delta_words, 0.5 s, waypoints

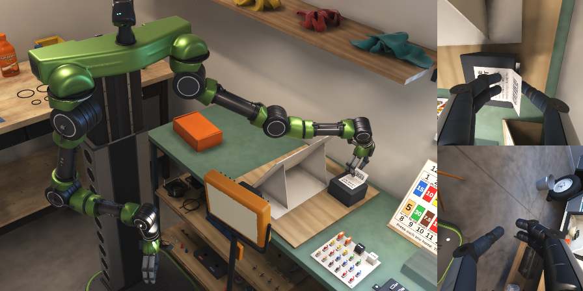R -177 1342 1020, 4 77 -63, -19 -62 -76, 19, tips 0 -19 145, 12 18 147, -12 18 146. L 643 1200 1494, -11 99 -7, 83 13 54, 26, tips 0 21 145, 12 -23 146, -12 -21 146. Base. Camera 1315, 3 59 81, 100 -5 0

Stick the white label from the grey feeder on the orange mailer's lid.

R right 0 tipaway 0 open 1t500500500i500500500m500500500 L right 2 up 4 tipaway 1 ccw 4 close 9t500494499i500504500m500505500 B500500500
